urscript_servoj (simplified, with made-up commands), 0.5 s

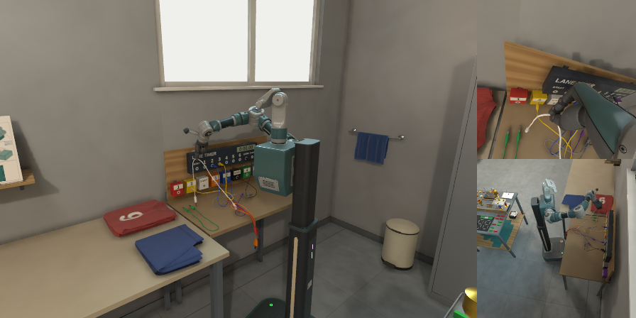R joints 118 18 -111 92 -101 84 -63, 608 -3 1111, 11 14 -98, 75 -66 -1, 0, tips 14 40 125, 22 47 124, 8 48 125, -10 43 56, -22 42 51. Torso joints 707. Base. Camera -601 1145 1556, 59 -76 -26, -79 -61 0
servoj([2.0661, 0.3102, -1.9393, 1.6066, -1.7593, 1.4659, -1.0942])
rq_move(255)
set_thumb([0.014, 0.040, 0.125])
set_index([0.022, 0.047, 0.124])
set_middle([0.008, 0.048, 0.125])
set_ring([-0.010, 0.043, 0.056])
set_little([-0.022, 0.042, 0.051])
set_torso([0.707])
set_base([0.000, 0.000, 0.0000])

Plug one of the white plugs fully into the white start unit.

set_thumb([0.017, 0.062, 0.116])
set_index([0.021, 0.038, 0.121])
set_middle([0.006, 0.039, 0.120])
set_ring([-0.011, 0.042, 0.056])
set_little([-0.021, 0.041, 0.052])
set_base([0.000, 0.000, 0.0001])
